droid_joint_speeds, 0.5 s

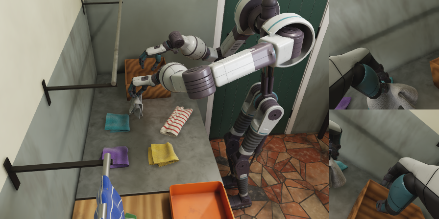R joints 14 32 -6 127 15 -71 24, 622 -283 1027, 34 0 -94, 94 0 34, 44, tips 21 26 153, 30 90 155, 6 91 154. L joints 91 27 -113 106 12 -64 115, 711 -56 976, 34 -20 -92, -94 -2 -34, 0, tips 17 -45 153, 34 -61 154, 5 -64 155. Torso joints 566. Base. Camera 666 1351 1913, -7 -79 -60, -100 10 -1

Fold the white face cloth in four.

[0.00, 0.00, 0.00, 0.00, 0.00, 0.00, 0.00, 0.63, 0.000, 0.000, 0.000, 0.000, 0.000, 0.000, 0.000, 0.000, 0.000, -0.13, -0.11, -0.01, -0.03, -0.42, -0.35, 0.17, 1.00, 0.000, 0.000, 0.000, 0.000, 0.000, 0.000, 0.000, 0.000, 0.000, 0.000, 0.000, 0.000, 0.000]
